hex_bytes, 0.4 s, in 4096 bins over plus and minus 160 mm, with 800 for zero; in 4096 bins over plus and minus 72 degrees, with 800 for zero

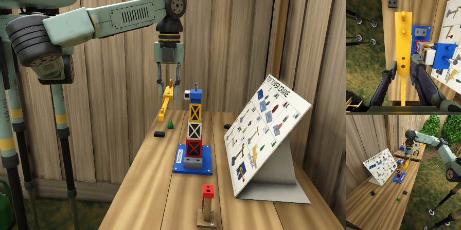R -11 194 819, -1 100 1, 100 1 -8, 30. Base. Camera 1173, 0 31 95, 100 -1 0

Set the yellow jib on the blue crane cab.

7C7A0E50A7FA7FC81CCD1800800800
